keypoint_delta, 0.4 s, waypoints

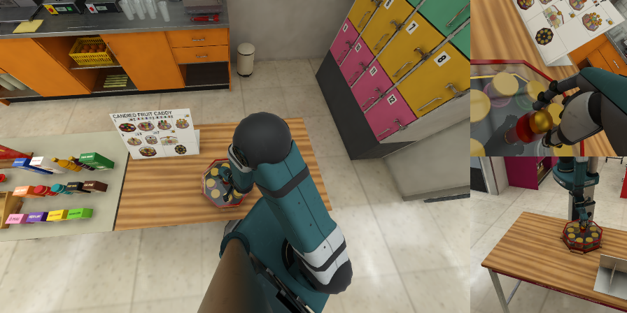R -48 799 230, 0 100 0, -61 0 79, 8, tips -3 31 124, 33 62 126, 6 45 68. Base. Head 40 66. Camera 927, 0 91 41, 100 0 0

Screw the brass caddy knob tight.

R500500500495500507505500494t514511500i491488496m500500501 B500500500
